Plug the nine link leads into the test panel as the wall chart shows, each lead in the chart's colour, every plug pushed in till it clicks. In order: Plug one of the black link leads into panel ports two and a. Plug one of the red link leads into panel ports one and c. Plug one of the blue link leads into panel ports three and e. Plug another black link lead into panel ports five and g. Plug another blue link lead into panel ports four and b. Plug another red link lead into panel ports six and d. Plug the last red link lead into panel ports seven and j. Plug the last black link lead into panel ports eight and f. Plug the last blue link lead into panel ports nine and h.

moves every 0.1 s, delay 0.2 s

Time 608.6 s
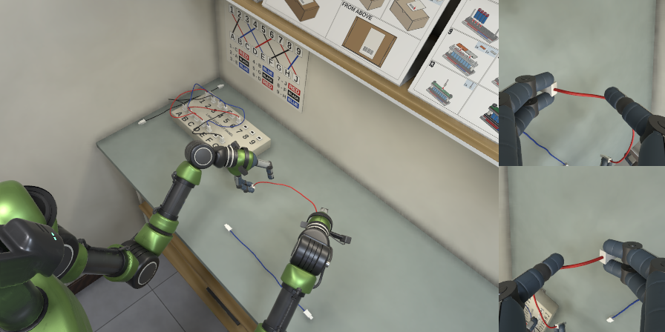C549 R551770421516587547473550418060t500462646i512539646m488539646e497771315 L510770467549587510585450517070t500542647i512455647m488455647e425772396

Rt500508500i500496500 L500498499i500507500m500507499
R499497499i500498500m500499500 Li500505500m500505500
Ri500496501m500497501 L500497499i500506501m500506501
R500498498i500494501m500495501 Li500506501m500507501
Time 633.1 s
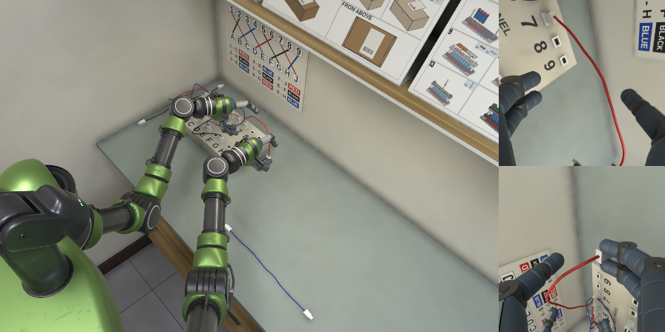C549 R518762488556562555455579457038t500472646i512527647m488527647e479746363 L498763525562575523574434515087t500552645i512449646m488448646e425759431

R499510486 L507492470498516509500
hold
hold
Ri500499500
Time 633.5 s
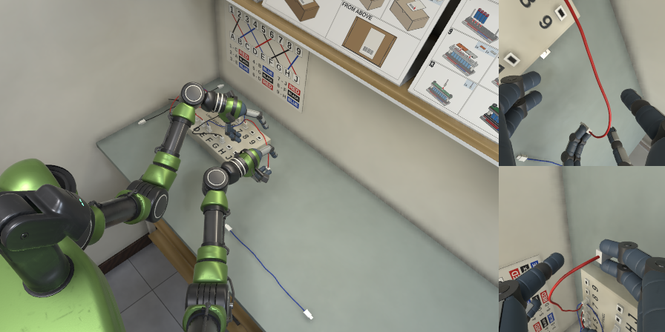C549 R518768483556563554455578456038t500472646i512527647m488527647e478753358 L503761511552585502585448495087t500552645i512449646m488448646e430754435

hold
hold
hold
hold
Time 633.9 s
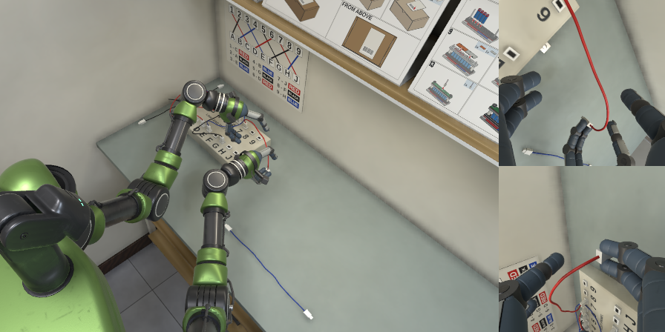C549 R518769482556563554455578456038t500472646i512527647m488527647e478753358 L503760509551586500586450493087t500552645i512449646m488448646e431753435

B500506500
B500517500
B500530500
B500541500
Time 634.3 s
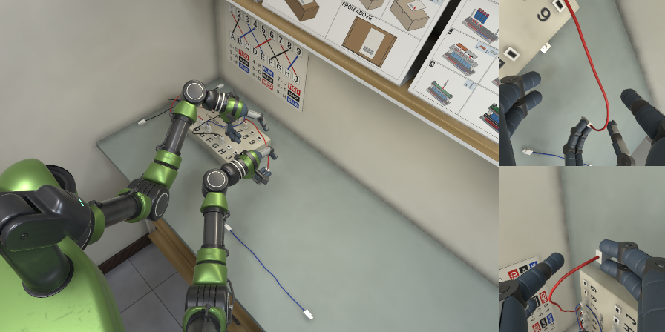C549 R517768483556563554455578456038t500472646i512527647m488527647e478753358 L503760510550586501586450493087t500552645i512449646m488448646e430753436

R496500502 B500550500
B500555500
B500557499
B500555499
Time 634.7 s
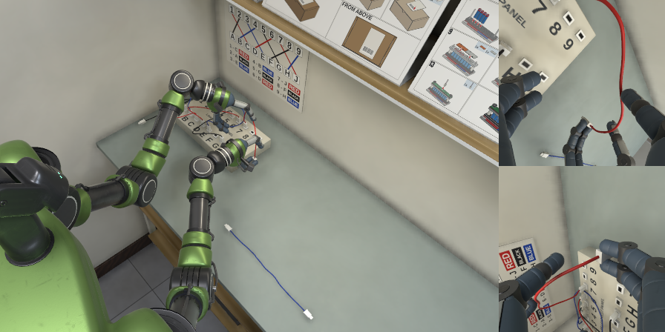C549 R505769496556563554455578456038t500472646i512527647m488527647e468753370 L491760524551586500586450493087t500552645i512449646m488448646e420753448

R501498497500500500500 B500551500
B500544500
B500536500
Ri500499500 B500524500
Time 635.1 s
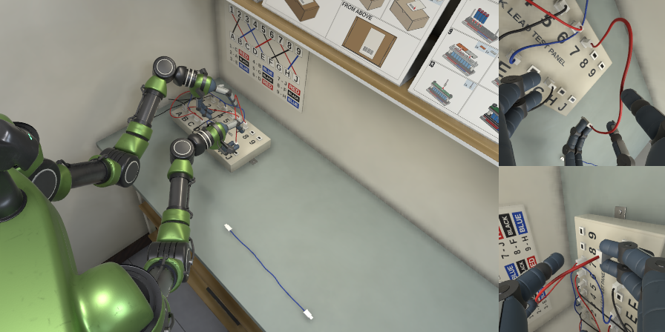C549 R490769513556563554455578456038t500472646i512527647m488527647e453753387 L476761541551586500586449493087t500552645i512449646m488448646e405753465

B500511500
hold
hold
hold
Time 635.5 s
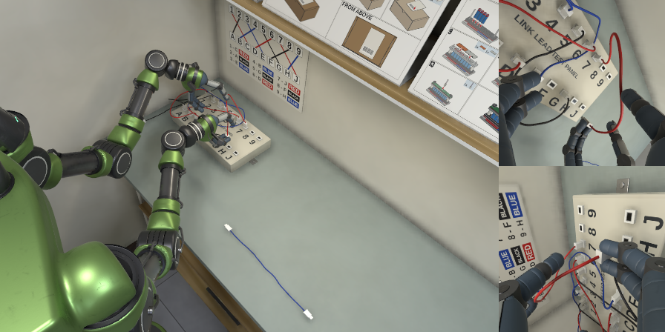C549 R484769520556563553456578455038t500472646i512527647m488527647e445753395 L470761547551586500586449493087t500552645i512449646m488448646e398753473

hold
hold
hold
R501499498
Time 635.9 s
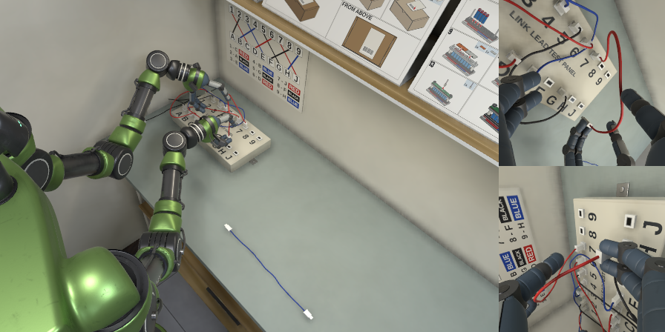C549 R485768519556563554455578456038t500472646i512527647m488527647e446753395 L471760546551586500586450493087t500552645i512449646m488448646e398753473

hold
hold
hold
hold
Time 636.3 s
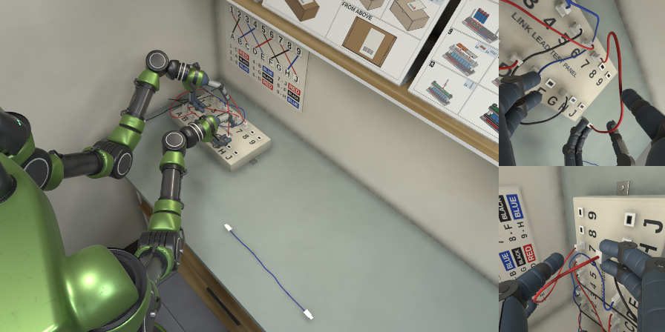C549 R485769519556563554455578456038t500472646i512527647m488527647e445753395 L471760547551586500586450493087t500552645i512449646m488448646e398753473

R503504497
R507509494501499499500
R511514492502499499500
R512515492502499498500
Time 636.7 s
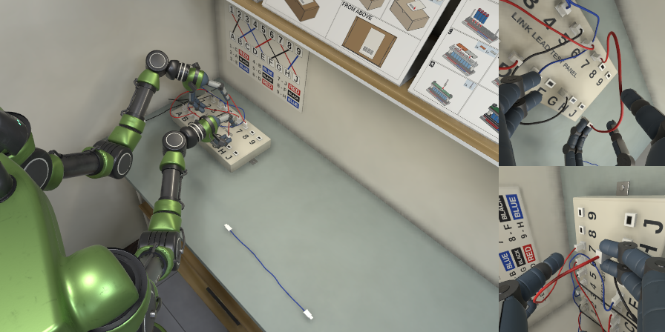C549 R485769519556563554455578456038t500472646i512527647m488527647e445753395 L471760547551586500586450493087t500552645i512449646m488448646e398753473

R512516493502499498500
R511516493502499498500i500499499
R508513495
R504510496
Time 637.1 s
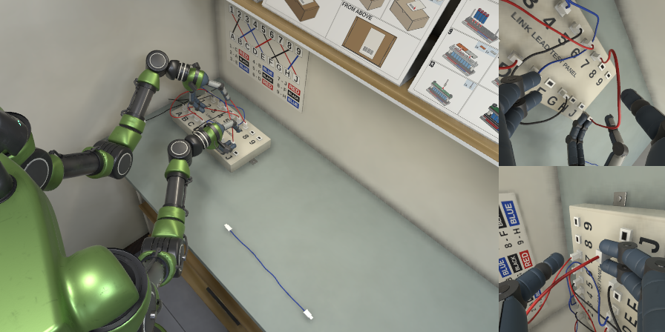C549 R489775517557561556457579457038t500472646i512527647m488527647e447756392 L471760547551586500586450493087t500552645i512449646m488448646e398753473

R502507497
R500505498
Ri500499500
hold
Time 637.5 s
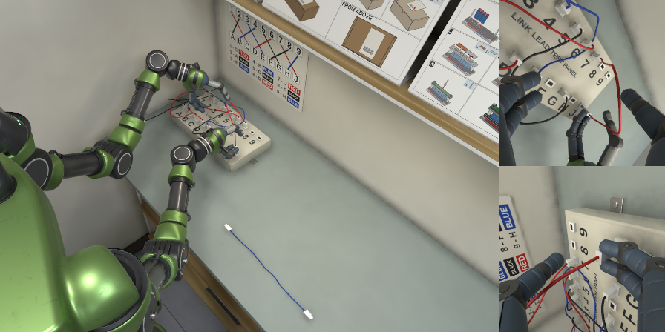C549 R491778517557560557458580457038t500472646i512527646m488527647e448757391 L471760547551586500586450493087t500552645i512449646m488448646e398753473

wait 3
R500498499
hold
Ri500499501
R500499499
hold
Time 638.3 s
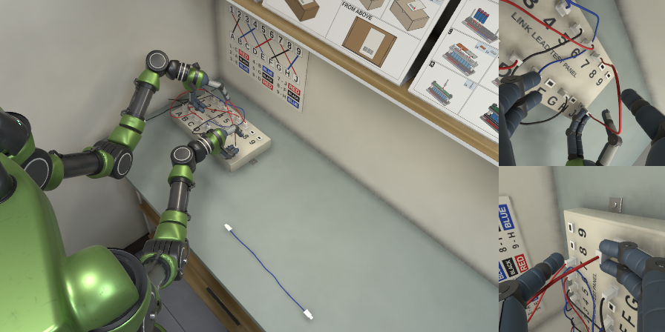C549 R491779517557560557458580457038t500472646i512527646m488527647e448757391 L471760547551586500586450493087t500552645i512449646m488448646e398753473

Ri500499500
hold
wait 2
R499498497
Ri500500499
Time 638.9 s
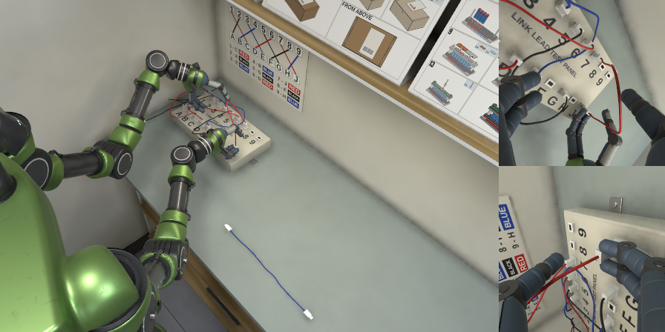C549 R491779517557560557458580457038t500472646i512527647m488527647e448757391 L471760547551586500586450493087t500552645i512449646m488448646e398753473

hold
R500499498
hold
hold
hold
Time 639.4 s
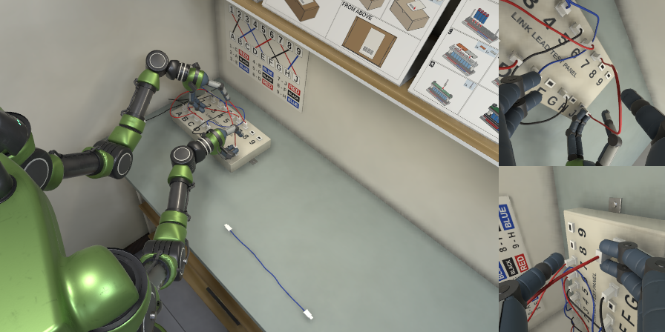C549 R490779516557560557458580457038t500472646i512527646m488527647e448757391 L471760547551586500586450493087t500552645i512449646m488448646e398753473

hold
R500499499
R500500499
R500501499i500499500
R500502498
R500503498
R500504498
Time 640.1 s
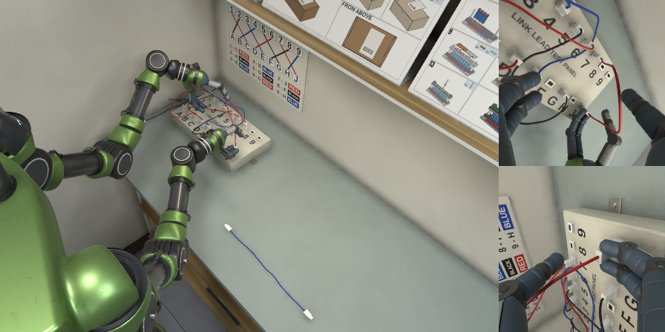C549 R491779517557560557458580457038t500472646i512527646m488527647e448757391 L471760547551586500586450493087t500552645i512449646m488448646e398753473

R500504498
hold
hold
R500502499
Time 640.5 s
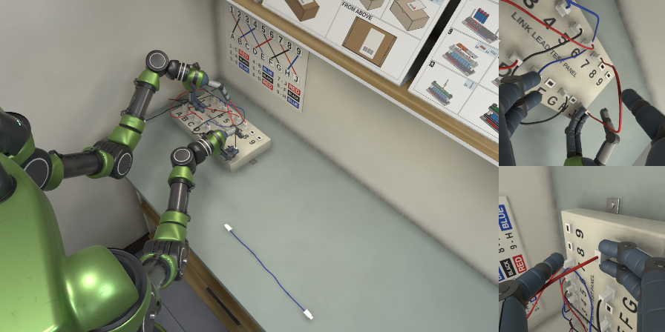C549 R491780516557560557458580457037t500472646i512526646m488526646e448757391 L471760547551586500586450493087t500552645i512449646m488448646e398753473

Ri500502501
Rm500503501
Ri500503501m500504501
Rt500519500
